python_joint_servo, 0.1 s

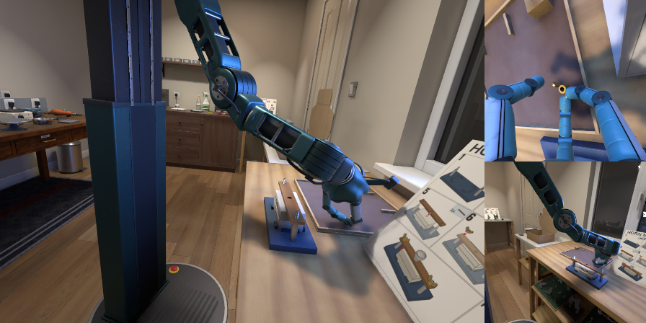R joints 22 28 45 71 -74 77, 572 -16 32, 25 39 -88, -48 -74 -47, 26, tips 0 -46 153, 8 5 150, -8 5 150. Torso joints 765. Base. Camera 463 -604 309, -28 92 -29, 94 32 9
arm.servo_j([0.380, 0.490, 0.777, 1.246, -1.285, 1.352])
arm.gripper.move(0.026)
arm.move_thumb(0.000, -0.046, 0.153)
arm.move_index(0.008, 0.005, 0.150)
arm.move_middle(-0.008, 0.005, 0.150)
torso.move(0.765)
base.move(0.000, 0.000, 0.000)

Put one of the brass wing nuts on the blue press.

arm.servo_j([0.382, 0.449, 0.907, 1.222, -1.316, 1.438])
arm.gripper.move(0.011)
arm.move_index(-0.002, -0.001, 0.144)
arm.move_middle(0.001, -0.001, 0.144)
